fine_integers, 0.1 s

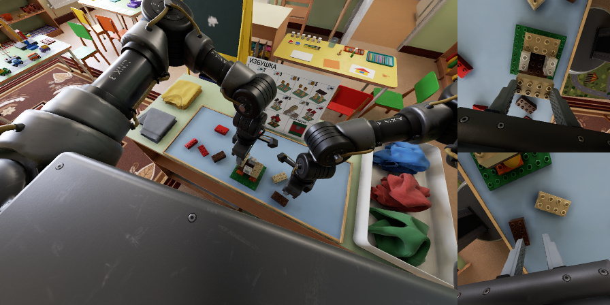R 363 -139 89, 0 0 -100, 94 -33 0, 31. L 415 61 140, 0 1 -100, -98 21 0, 57. Base. Camera 127 21 670, 47 16 -87, 33 -95 0
36300,-13906,8873,25631,18112,8,3061,41521,6081,13987,-19715,24438,81,5659,0,0,0

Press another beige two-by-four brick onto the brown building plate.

36326,-13871,8840,25630,18113,5,3061,41451,6078,11934,-19777,24388,53,4664,3,0,3
